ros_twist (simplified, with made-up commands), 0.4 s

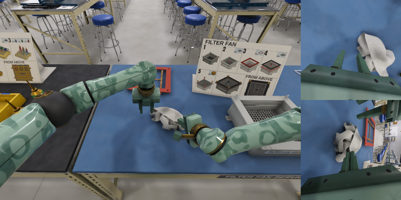R 477 -131 76, 77 27 -58, 54 19 82, 2. L 538 18 76, -1 1 -100, 5 -100 -1, 36. Base. Head 0 46. Camera 148 0 551, 69 0 -72, 0 -100 0

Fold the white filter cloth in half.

right_twist: {linear: {x: 0.001, y: -0.001, z: 0.000}, angular: {x: 0.00, y: 0.00, z: 0.01}}
right_gripper: {position: 0.000}
left_twist: {linear: {x: 0.003, y: -0.002, z: -0.005}, angular: {x: 0.00, y: 0.00, z: 0.00}}
left_gripper: {position: 0.036}
cmd_vel: {linear: {x: 0.000, y: 0.000}, angular: {z: 0.000}}
head: {pan: 0.00, tilt: 0.00}
